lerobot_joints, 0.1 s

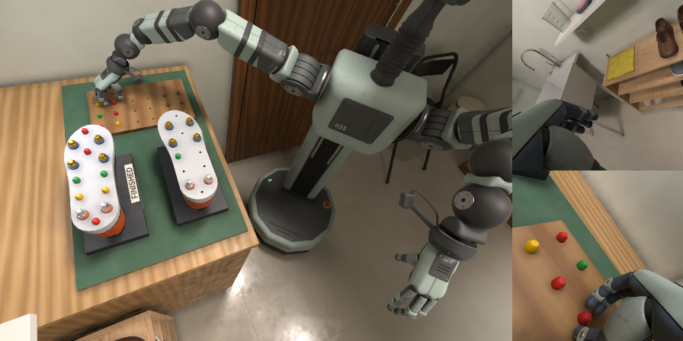R joints 149 59 -70 61 -36 -18 -13, 284 -776 40, 0 0 -100, 77 -63 0, 24, tips 13 21 104, 20 57 105, 5 58 105, -8 33 55. L joints 150 21 49 97 55 -18 -17, 545 135 249, 0 0 -100, -100 0 0, 81, tips 13 10 103, 18 -89 104, 3 -89 105, -11 -90 102. Torso joints 680. Base. Camera 750 -158 737, -53 -8 -84, -38 91 15
{"right_j1.pos": 149.2, "right_j2.pos": 59.2, "right_j3.pos": -70.1, "right_j4.pos": 60.7, "right_j5.pos": -36.5, "right_j6.pos": -18.3, "right_j7.pos": -13.1, "right_grip.pos": 29, "right_thumb_x.pos": 12.9, "right_thumb_y.pos": 21.0, "right_thumb_z.pos": 104.3, "right_index_x.pos": 19.9, "right_index_y.pos": 57.1, "right_index_z.pos": 105.2, "right_middle_x.pos": 4.8, "right_middle_y.pos": 57.6, "right_middle_z.pos": 105.3, "right_ring_x.pos": -8.2, "right_ring_y.pos": 33.4, "right_ring_z.pos": 55.1, "left_j1.pos": 150.0, "left_j2.pos": 21.1, "left_j3.pos": 48.6, "left_j4.pos": 96.7, "left_j5.pos": 55.3, "left_j6.pos": -17.7, "left_j7.pos": -16.8, "left_grip.pos": 100, "left_thumb_x.pos": 12.6, "left_thumb_y.pos": 10.3, "left_thumb_z.pos": 103.3, "left_index_x.pos": 17.8, "left_index_y.pos": -89.0, "left_index_z.pos": 104.3, "left_middle_x.pos": 3.3, "left_middle_y.pos": -89.5, "left_middle_z.pos": 105.3, "left_ring_x.pos": -10.6, "left_ring_y.pos": -90.1, "left_ring_z.pos": 102.1, "t1.pos": 680.0, "forward.pos": 0.0, "left.pos": 0.0, "turn_left.pos": 0.0}

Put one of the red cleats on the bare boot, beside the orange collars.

{"right_j1.pos": 148.9, "right_j2.pos": 59.4, "right_j3.pos": -69.8, "right_j4.pos": 60.8, "right_j5.pos": -36.3, "right_j6.pos": -18.0, "right_j7.pos": -13.1, "right_grip.pos": 30, "right_thumb_x.pos": 12.8, "right_thumb_y.pos": 20.5, "right_thumb_z.pos": 104.3, "right_index_x.pos": 19.9, "right_index_y.pos": 56.9, "right_index_z.pos": 105.2, "right_middle_x.pos": 4.7, "right_middle_y.pos": 57.7, "right_middle_z.pos": 105.2, "right_ring_x.pos": -8.2, "right_ring_y.pos": 33.4, "right_ring_z.pos": 55.2, "left_j1.pos": 150.0, "left_j2.pos": 21.1, "left_j3.pos": 48.6, "left_j4.pos": 96.7, "left_j5.pos": 55.3, "left_j6.pos": -17.7, "left_j7.pos": -16.8, "left_grip.pos": 100, "left_thumb_x.pos": 12.6, "left_thumb_y.pos": 10.3, "left_thumb_z.pos": 103.3, "left_index_x.pos": 17.8, "left_index_y.pos": -89.0, "left_index_z.pos": 104.3, "left_middle_x.pos": 3.3, "left_middle_y.pos": -89.5, "left_middle_z.pos": 105.3, "left_ring_x.pos": -10.6, "left_ring_y.pos": -90.1, "left_ring_z.pos": 102.1, "t1.pos": 679.9, "forward.pos": 0.0, "left.pos": 0.0, "turn_left.pos": 0.0}
